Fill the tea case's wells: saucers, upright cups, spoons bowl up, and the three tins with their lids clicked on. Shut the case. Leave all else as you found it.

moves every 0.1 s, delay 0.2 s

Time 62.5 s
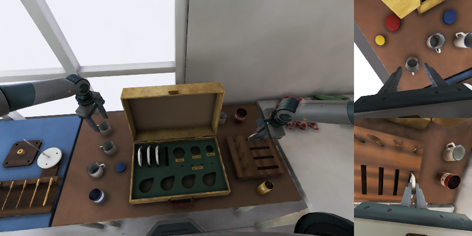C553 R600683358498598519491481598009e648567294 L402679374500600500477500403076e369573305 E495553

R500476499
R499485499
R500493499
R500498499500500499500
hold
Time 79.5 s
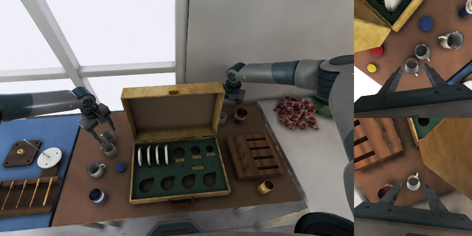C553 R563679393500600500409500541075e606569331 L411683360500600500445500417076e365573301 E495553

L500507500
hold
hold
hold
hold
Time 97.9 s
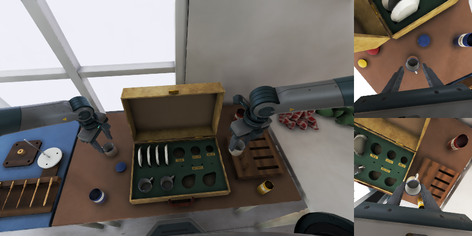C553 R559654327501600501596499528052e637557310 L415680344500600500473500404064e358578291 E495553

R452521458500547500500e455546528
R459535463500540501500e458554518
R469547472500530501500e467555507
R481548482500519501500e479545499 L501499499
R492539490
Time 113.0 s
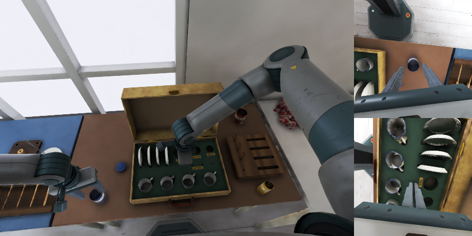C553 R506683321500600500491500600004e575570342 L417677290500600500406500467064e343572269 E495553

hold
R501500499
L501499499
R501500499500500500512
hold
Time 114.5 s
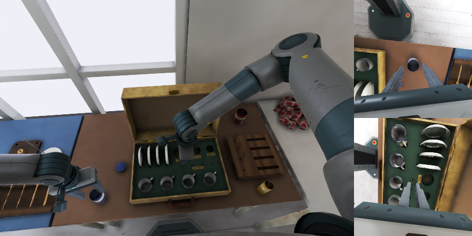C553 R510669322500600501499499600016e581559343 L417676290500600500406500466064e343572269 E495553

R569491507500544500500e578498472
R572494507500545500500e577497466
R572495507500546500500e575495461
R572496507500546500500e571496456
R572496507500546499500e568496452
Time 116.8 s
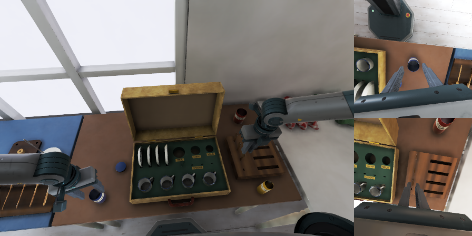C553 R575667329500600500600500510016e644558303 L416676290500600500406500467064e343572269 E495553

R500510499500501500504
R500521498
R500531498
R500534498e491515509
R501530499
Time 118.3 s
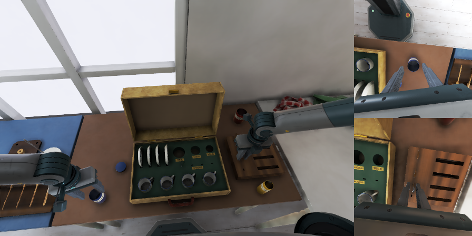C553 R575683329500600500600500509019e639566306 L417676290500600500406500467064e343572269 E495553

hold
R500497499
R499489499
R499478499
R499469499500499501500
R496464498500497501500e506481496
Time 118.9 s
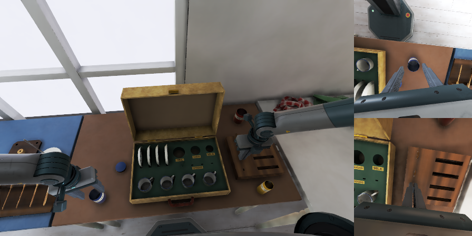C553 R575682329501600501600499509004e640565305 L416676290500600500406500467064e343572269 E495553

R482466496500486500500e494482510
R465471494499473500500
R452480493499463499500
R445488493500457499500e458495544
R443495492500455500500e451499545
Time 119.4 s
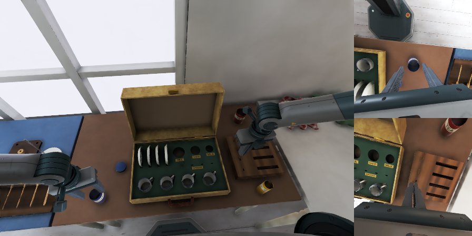C553 R567669329500600501596500528004e637559311 L416676290500600500406500467064e342572270 E495553

R442498492500454500500e446499545
R442500492500455500500e442499543
R442501491500455500500e439500540
R442502492500455500500e436498537
R443503492500455500500e435497533
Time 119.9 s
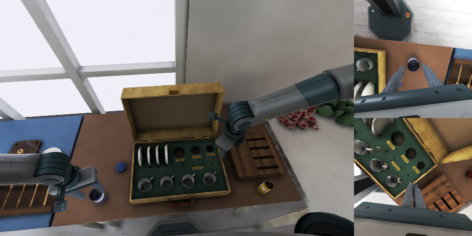C553 R543667326500600501558499581004e614558329 L417676290500600500406500466064e343572269 E495553

R447503493500458500500
R454505493500463501500
R468508495500474501500
R481512496500484501500
R492511498
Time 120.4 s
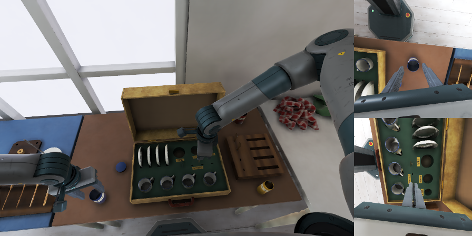C553 R521669323500600501501499600004e590558340 L417676290500600500406500467064e343572269 E495553

R498509499
hold
hold
R501500499
hold
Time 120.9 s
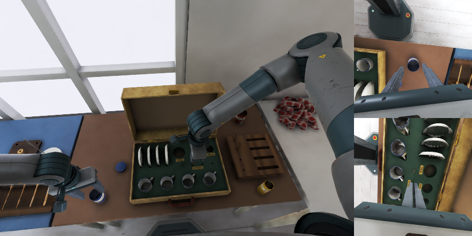C553 R517673323500600500491499600004e587561341 L417676290500600500406500467064e343572269 E495553

hold
hold
hold
R502499499
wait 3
R501502499
R501505499
R501506499
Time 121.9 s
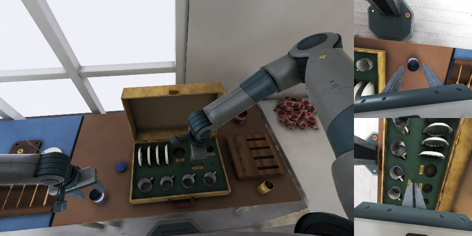C553 R518673323500600501491499600004e588561341 L417676290500600500406500467064e343572269 E495553

R501506499
R501505500500500500500
R501505499e496501501
R501503499e495500501
Re496499501
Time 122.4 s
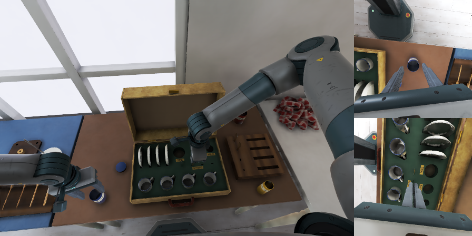C553 R518676323500600500491500600004e587563341 L417676290500600500406500467064e343572269 E495553

hold
hold
R501507499e503513497
R501515499e507525494
R501520499e506529493
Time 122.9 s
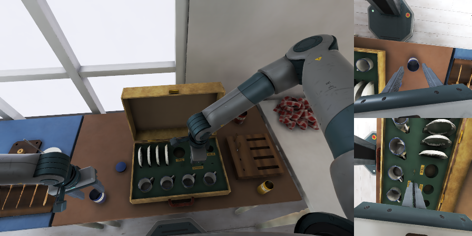C553 R518676323500600500491500600004e587563341 L417676290500600500406500466064e343572269 E495553

R501519500
R502513500
hold
hold
R501500499
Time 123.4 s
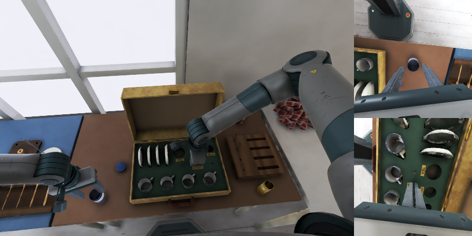C553 R518683323500600500491500600004e588571339 L417676290500600500406500467064e343572269 E495553

hold
hold
R501500499500500500512
hold
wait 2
R501493499
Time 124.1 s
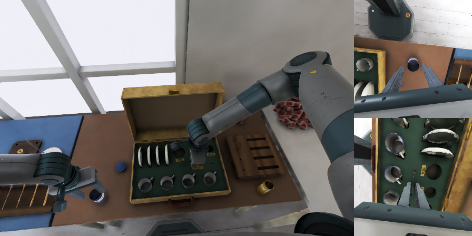C553 R518684323500600500491500600016e588572339 L417676290500600500406500467064e343572269 E495553

R501481499
R501469499
R500460499
R509461502500507500500e512472500
R524467507500518500500
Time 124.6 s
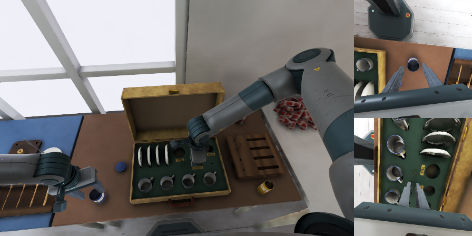C553 R518677323500600501491499600016e590566339 L417676290500600500406500467064e343572269 E495553

R540477512499531500500
R552485516499539500500
R557490518500544500500e560492472
R559493519500546500500
R558494518500546500500
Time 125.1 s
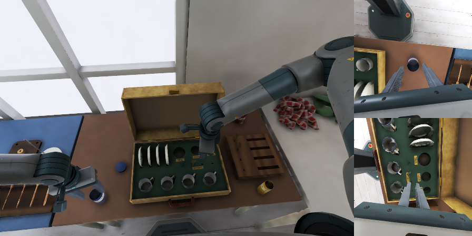C553 R531666327500600500527500596016e609559332 L417676290500600500406500467064e343572269 E495553

R559495518500546499500
R559495518500546499500e546496464
R559496519500546500500e543494463
R556497518500545500500
R552499517501541500500
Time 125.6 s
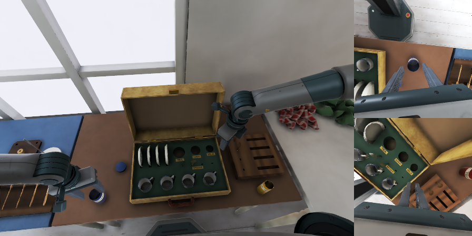C553 R555663335500600500582500557016e631557316 L417676290500600500406500467064e343572269 E495553

R541503513500533499500
R527507508501521499500
R514510504500511499500
R506509501
R502506500
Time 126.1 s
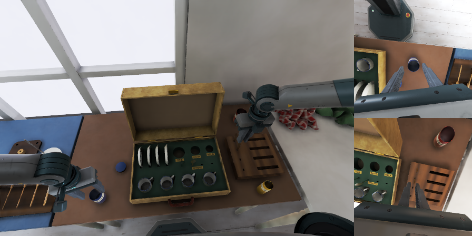C553 R572664341500600500599500513016e640558307 L416676290500600500406500467064e342572270 E495553

R500503499
R500501499501500500500
hold
R500499499
hold
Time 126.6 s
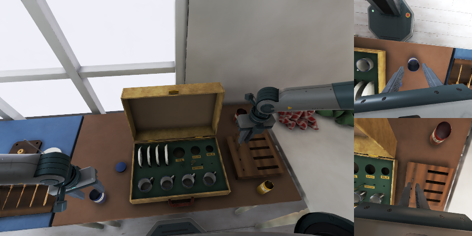C553 R574667342500600500600500509016e640559307 L417676290500600500406500467064e343572269 E495553

hold
hold
R499499499
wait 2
R499509499500500500504
R498520499
R499531499e490514509
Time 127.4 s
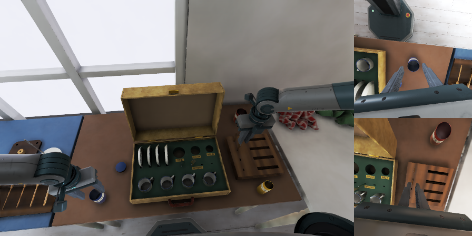C553 R574668342500600500600500509019e640560307 L417676290500600500406500467064e343572270 E495553

R500534499
R500530499
R500524498
R500516499
R500510499
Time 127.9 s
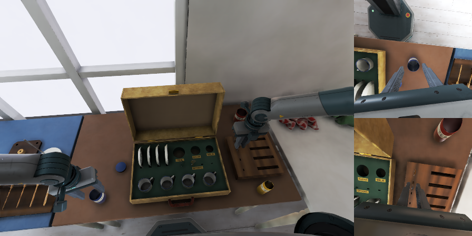C553 R574681341500600500600500509020e636566309 L417677290500600500406500467064e343572269 E495553

hold
hold
hold
hold
R500499499500500500480
hold
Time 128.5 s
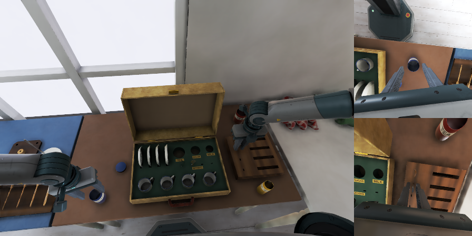C553 R573683342500600500600500509020e636567310 L417677290500600500406500467064e343572269 E495553

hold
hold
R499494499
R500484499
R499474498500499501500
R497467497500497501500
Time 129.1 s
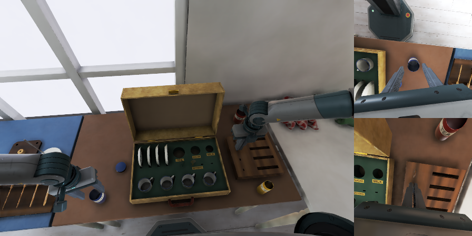C553 R574683341501600500600499509004e636567310 L416677290500600500406500467064e343572269 E495553

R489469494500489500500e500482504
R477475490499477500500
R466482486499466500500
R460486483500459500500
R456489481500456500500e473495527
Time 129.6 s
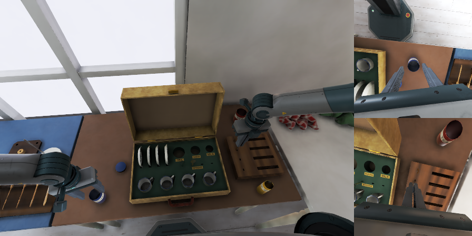C553 R569671340500600500597500525005e635560312 L416676290500600500406500467064e342572270 E495553

R456490480500455500500e469494529
R455492480500455500500e464494531
R455493480499455500500e461495531
R455494481500455500500e458497530
R455496481500455500500e454496530
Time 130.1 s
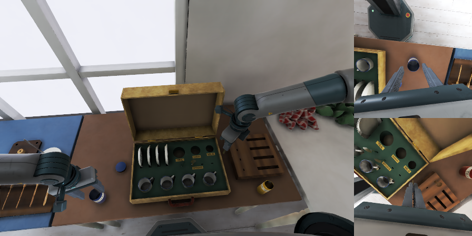C553 R551667332500600500562500579004e623558323 L417676290500600500406500467064e343572269 E495553

R458500481500457500500
R461506483499461501500
R470511486499470501500
R482516491500481501500
R492516495
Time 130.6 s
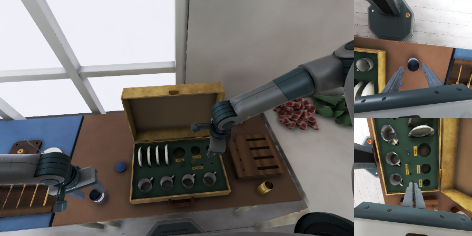C553 R534667325500600500508500600004e608558333 L417677290500600500406500467064e343572269 E495553

R498512498
R500507499500499500500
hold
R501501499
hold
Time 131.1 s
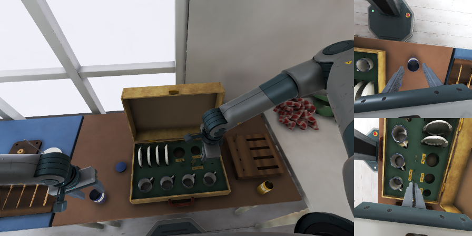C553 R529673323500600500491500600004e601562335 L417676290500600500406500467064e343572269 E495553

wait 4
R501500499
hold
hold
R501501499
R501503500501500500500
R501505500
R501506499
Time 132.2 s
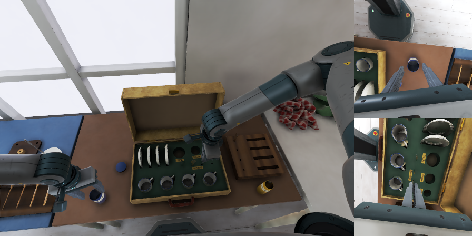C553 R529673323500600500491500600004e602563335 L417677290500600500406500467064e343572269 E495553

R501505499e497502501
R501505499e497502501
Re498500501
hold
hold
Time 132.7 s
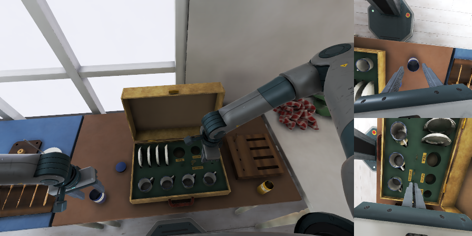C553 R529676324500600500491500600004e601564335 L417676290500600500406500467064e343572269 E495553

hold
R501507499
R501515499
R501520499
R501519499e498518497
R501513499e501516496
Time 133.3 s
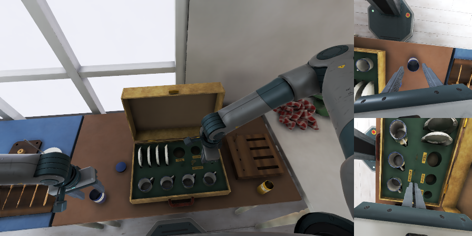C553 R529679324500600500491500600004e600567335 L417676290500600500406500467064e343572269 E495553

hold
hold
hold
hold
R501502499500500500512
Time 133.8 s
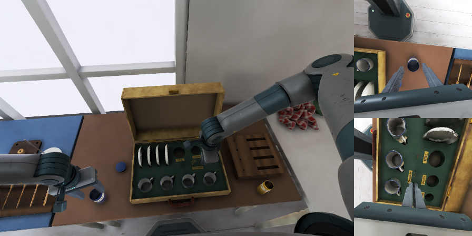C553 R529683324500600501491499600004e601571335 L417676290500600500406500466064e343572270 E495553

hold
hold
hold
R500492499
R500481499
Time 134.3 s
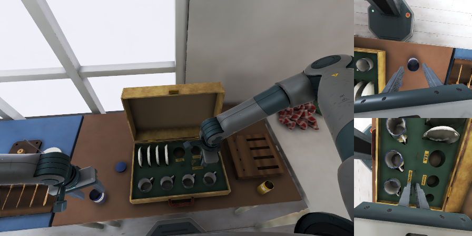C553 R529683323500600501491499600016e601571334 L417676290500600500406500467064e343572269 E495553

R500469499
R501460499
R508460504500507500500e512470499
R519466512500519500500
R532474521499532500500
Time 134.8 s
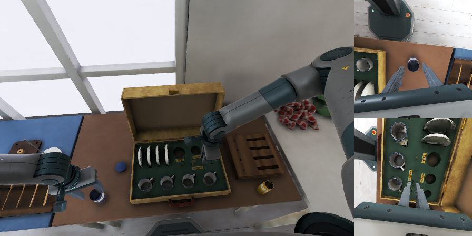C553 R530673324500600501491499600016e602566334 L417676290500600500406500466064e343572269 E495553

R540482526499540500500
R545486529500545500500
R546489530500546500500e542493473
R546490530500547500500e537493474
R546491531500547500500e533493475
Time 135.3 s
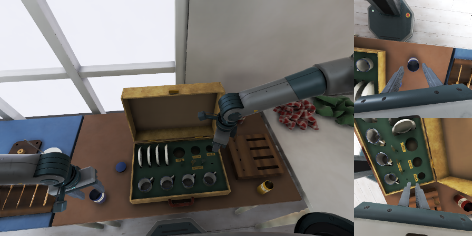C553 R543664333500600500541500591016e617558327 L417676290500600500406500467064e343572269 E495553

R545492531500546500500e529496476
R545493531501546500500e525496478
R544497530501544500500
R541503527501541500500
R532510521500533500500
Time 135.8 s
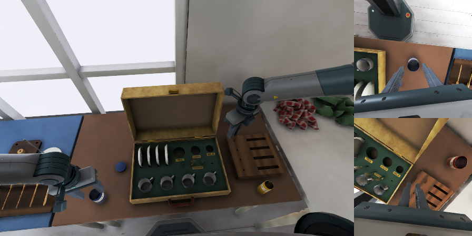C553 R564660348500600500592500538016e633555314 L417676290500600500406500467064e343572269 E495553

R520516513500520499500
R510517505500510499500
R503513501
R501507500501501500500
hold
